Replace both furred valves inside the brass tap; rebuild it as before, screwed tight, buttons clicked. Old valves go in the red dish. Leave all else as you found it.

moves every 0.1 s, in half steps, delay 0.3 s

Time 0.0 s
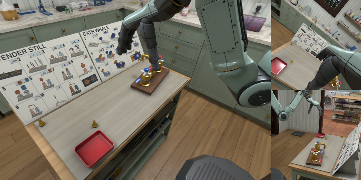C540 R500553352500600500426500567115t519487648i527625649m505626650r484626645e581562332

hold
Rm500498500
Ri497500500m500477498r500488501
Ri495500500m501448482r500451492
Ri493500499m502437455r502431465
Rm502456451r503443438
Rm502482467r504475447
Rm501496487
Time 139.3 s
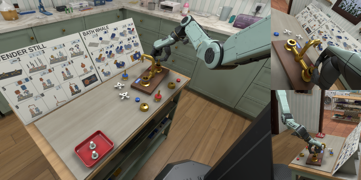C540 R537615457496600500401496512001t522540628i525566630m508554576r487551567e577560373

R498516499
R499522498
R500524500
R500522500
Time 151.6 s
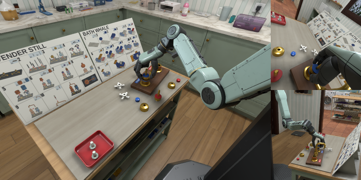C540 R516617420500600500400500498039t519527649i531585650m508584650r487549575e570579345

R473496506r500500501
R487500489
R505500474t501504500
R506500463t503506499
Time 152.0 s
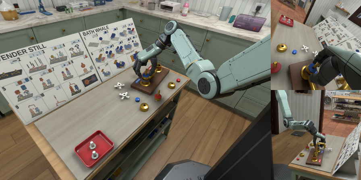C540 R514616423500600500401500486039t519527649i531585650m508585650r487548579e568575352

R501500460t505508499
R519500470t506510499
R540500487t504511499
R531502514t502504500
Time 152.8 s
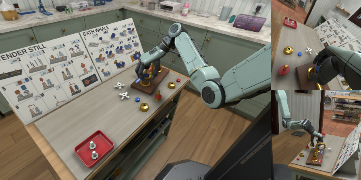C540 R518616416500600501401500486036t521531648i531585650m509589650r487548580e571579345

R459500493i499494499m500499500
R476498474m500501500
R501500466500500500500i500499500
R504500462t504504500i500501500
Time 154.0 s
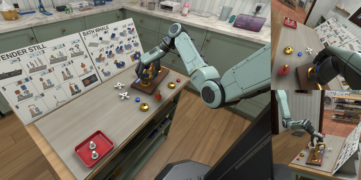C540 R518616416500600500401500486037t521530648i531585650m508589650r487548580e571579346

R459500493t499499500i499494499
R476498474m500501500
R501500466i501500500
R504500462t504504500i500501501
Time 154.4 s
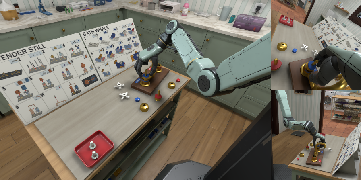C540 R515616425500600499401500486038t520528649i531586650m508584649r487548580e569574353

R501500460t506506500
R519500472t506509499
R540500489t504510499
R532500516t501503499
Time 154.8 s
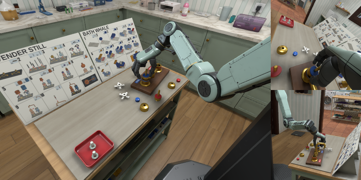C540 R513616419500600500401500486044t515521649i531584650m508585649r487548580e569577348

R505500538t499499500
R494500554t498497500m499495499
R493500550m499493499
R475500524i499496499m500497500
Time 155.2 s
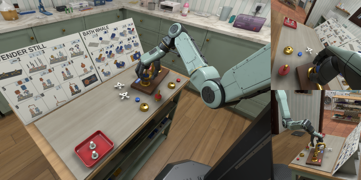C540 R518616416500600500401500486037t521530648i530585650m509589650r487548580e571579346

R459500493m500500501
R476498474i500498499m500501500
R503500466
R504500463t504504500i500501500
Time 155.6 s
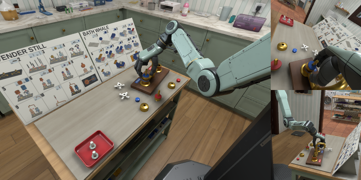C540 R515616425500600499401500486038t519528648i531586650m508583650r487548580e569574353

R500500463t505506500
R519500472t506509500
R542500486t504510499
R531500514t501504500
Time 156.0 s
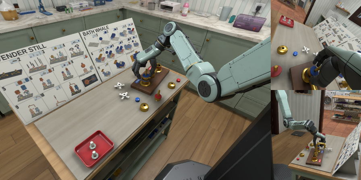C540 R513616419500600500401500486044t516521649i531584650m508584650r487548580e569577348

R505500540t499499500
R494500554
R496500551t499498500m499494499
R491500521i500496500
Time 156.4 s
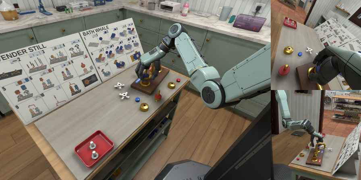C540 R518616416500600500401500486037t521530648i530585650m509589650r487548580e571579345

R487500489t499499500i499494499m500499500
R490498474i500495499m500501500
R497498474i500497499
R500502485i500499500
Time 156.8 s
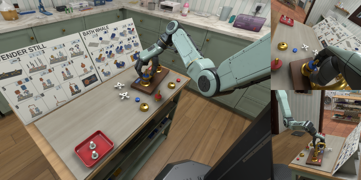C540 R516616424500600499401500486039t520528649i531588650m508584650r487548580e569575353

Ri500501500
R500500500
hold
hold
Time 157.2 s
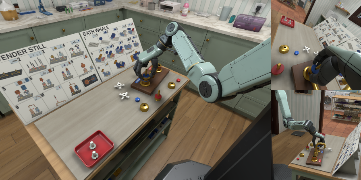C540 R515616420500600500401500486037t519528649i531583649m508585650r487548580e569577349

hold
R499498511
R495498520
R482498518
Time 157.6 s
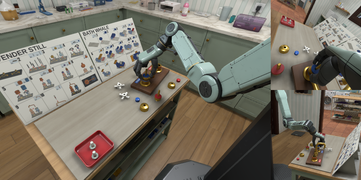C540 R515616420500600500401500486038t519527649i531584649m508585650r487548580e569577349

R473500508
R488500489
R505498474t501504500
R504500463t503506499
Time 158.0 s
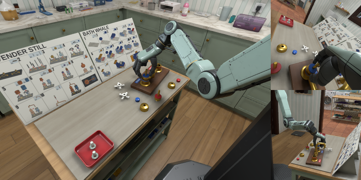C540 R514616423500600500401500486039t519527649i531584649m508585650r487548580e568575352

R501500460t505508499
R520500469t506510499
R540500487t504511499
R529500515t501504500
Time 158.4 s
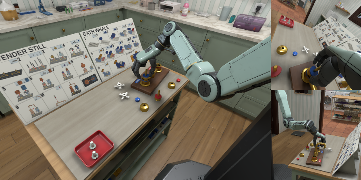C540 R513616419500600500401500486045t516521649i531584649m508585650r487548580e569577348

R505500540t499498500
R496502553m500496499
R493500550i500500501m500494499
R475498524
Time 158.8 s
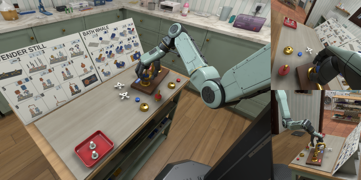C540 R518616416500600500401500486036t521531648i531584649m508589650r487548580e571579346

R460498492i499494499m500499500
R476500474i499498499m500501500
R501500466
R504500462t503504500i500501500
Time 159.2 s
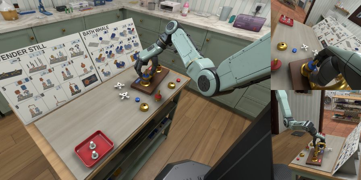C540 R515616425500600499401500486038t520528648i531586650m508584650r487548580e569574353

R499500461t505506500
R519500472t506508500
R540500487t504510499
R531502514t501504499
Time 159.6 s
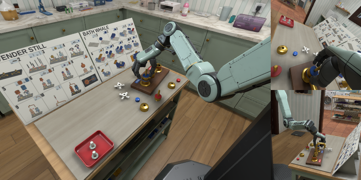C540 R513616419500600500401500486044t516521649i530584649m508585650r487548580e569577348

R505500540t499499500
R496500553
R493500550m499494499
R475500524t499499500
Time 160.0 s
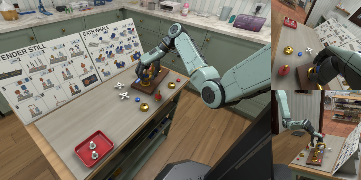C540 R518616416500600500401500486037t521530648i531584650m509588650r487548580e571579345

R459500493i499495500m500499500
R476498474m500501500
R501498466
R504500463
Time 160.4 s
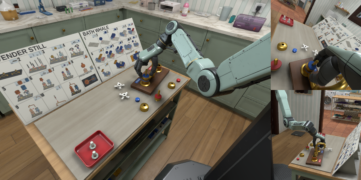C540 R515617425500600499401500486038t520528649i531586650m508584650r487548580e569574353

R500500463t505507500i500501500
R519500472t506509500
R540500487t505510499
R531502514t502504500
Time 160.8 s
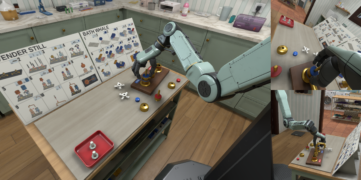C540 R513616419500600500401500486044t515521649i530584650m508585650r487548580e569577348

R505500540t499499500
R496500553m500496499
R493500550t498498500m500494499
R475500524i499496499
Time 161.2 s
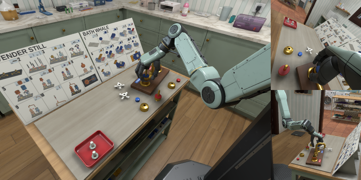C540 R518616416500600500401500486038t522530648i531585650m508589650r487548580e571579345

R459498493i499494499m500499500
R476498474m500501500
R501500466i501500500
R504500463i500501500
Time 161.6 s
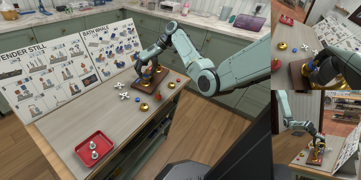C540 R515617425500600499401500486038t520528649i531586650m508584650r487548580e569574353

R502500462t506506499
R519500470t507509499
R540500487t505510499
R530502517t501503500
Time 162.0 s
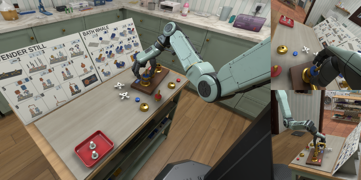C540 R513617419500600500401500486044t515521649i531584650m508585650r487548580e569577348

R505500540t498499500
R496500553t498497500
R493500550m499494499
R475500524
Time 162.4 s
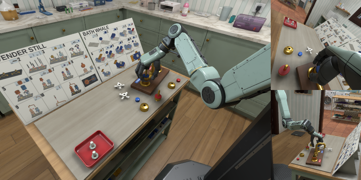C540 R518617416500600500401500486037t522530648i530585650m509588650r487548580e571579345

R459500493i499494499m500499500
R476498474i500498500m500501500
R501498466
R504500463t503505500
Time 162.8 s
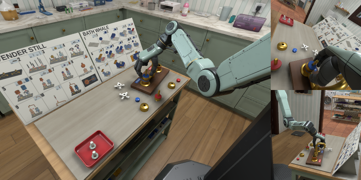C540 R515617425500600499401500486039t520527648i531586650m508584650r487548580e569574353

R502500462t505507500
R520500469t506509500
R540500487t504510499
R530502517t501503500
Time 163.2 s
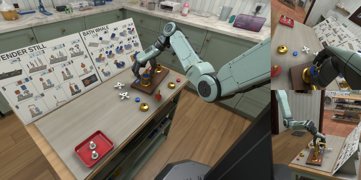C540 R513617419500600500401500486044t516521649i531584650m508585650r487548580e569577348

R503500541t499499500
R496500553t498497500m500496499
R497500549m500494499
R491500521
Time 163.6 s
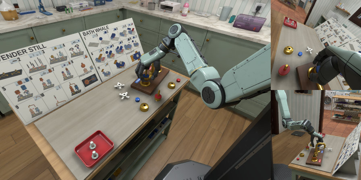C540 R518617416500600500401500486037t521530648i531584650m508589650r487548580e571579345

R485500490i499494499m500499500
R489498476i499495499m500501500
R499498475
R502502485i500501500
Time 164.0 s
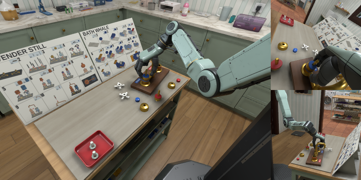C540 R516617424500600499401500486039t519527648i531588650m508584650r487548580e569575353

hold
R500500500
hold
R498498501
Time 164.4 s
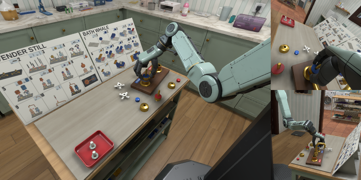C540 R516617420500600500401500486038t519527648i530584650m508585650r487548580e570577349

R499498511
R495498520
R482500518
R473500506
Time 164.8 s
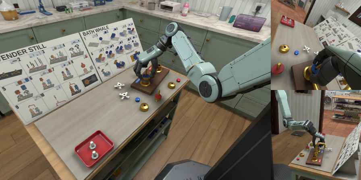C540 R515617420500600500401500486038t519527648i530585650m508585650r487548580e569577349

R488500489
R505498474t501504500
R504500463t503506500
R501500460t505507500
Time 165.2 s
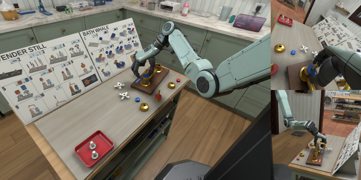C540 R512617423500600500401500486043t518523649i530585650m508585650r487548580e568575352

R520500469t506510499
R540500487t504511499
R529500515t501504499
R505500540t499499500
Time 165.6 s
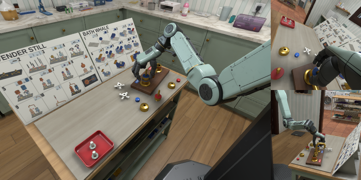C540 R514617416500600500401500486043t519523649i530585650m508585650r487548580e569578347

R496500553t498497500
R493500550m499494499
R475500524i499496500m500497500
R460500492i499495500m500499500
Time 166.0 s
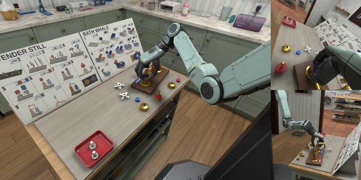C540 R517617420500600500401500485038t520530648i531586650m509588650r487548580e570578348

R475500472i500498500m500501500
R501500466
R504500463t504503500
R501500460t506506500i500501500
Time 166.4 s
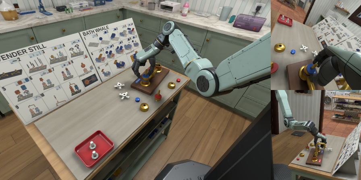C540 R512617423500600500401500486040t517525649i530584650m508584650r487548580e568574353

R520500469t507508500
R540500487t505510499
R530500517t501504500
R505500540t499499500
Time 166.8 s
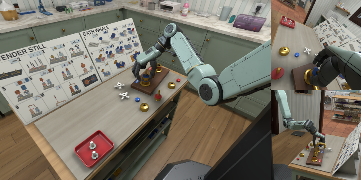C540 R514617416500600500401500486042t519523649i531585650m508585650r487548580e569578347

R496500553t498498500
R495500549m500494499
R491500521t499499500i499496499
R487500489i499494499m500499500
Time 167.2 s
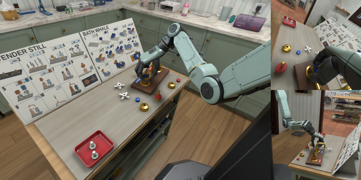C540 R517617420500600500401500485039t521529649i531586650m508589651r487548580e571578348

R490498474i499494499m500501500
R497498476i500497500
R500500485i501500500
Ri500501500
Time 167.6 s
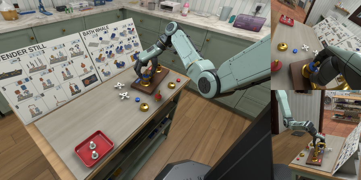C540 R515617422500600500401500486037t520528649i531585650m508584650r487548580e569575352

hold
Ri500501500
R500500500500498500500t500502500i500499500m500498500
R500498500500480500500t500505500i500496500m500495500
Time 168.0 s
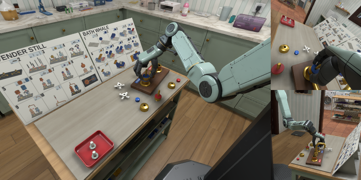C540 R515617420500600500401500486038t520528649i531584650m508585650r487548580e569577349

R500498500500466500500m500495500
R500498500500476500500t500499500i500496500m500495500
Ri500496500m500499500
R499498498500498500500t499505499i500499500m500498499
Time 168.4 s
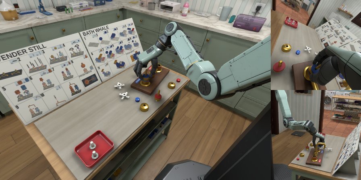C540 R516617420500600500403500476033t520530649i531582650m508581650r487548580e569576351

Rt500516497i499496499m500495498r500500497
Rt502524494i499493498m499491497r500500496
Rt502524493i499491497m499490496
Rt502524493i499490497m499488496r500500497
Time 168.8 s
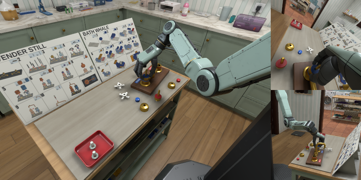C540 R515616420500600500405500469031t520529649i531580650m508580650r487548580e568574353

R498498501500502500500r500500497
R498500501500514500500m500489496r500500497
R500502500500528500500r500501497
R499500498500540500500r500501497
